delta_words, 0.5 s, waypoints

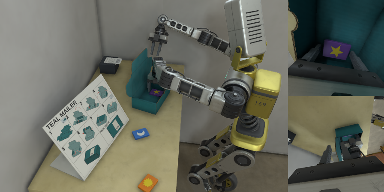R 69 762 1409, -22 87 -45, 91 1 -42, 30. L 81 942 1248, 0 100 0, -91 0 42, 92. Base. Camera 960, 0 62 79, 100 0 0

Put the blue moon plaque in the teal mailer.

R right 0 L left 7 up 89 near 17 ccw 1
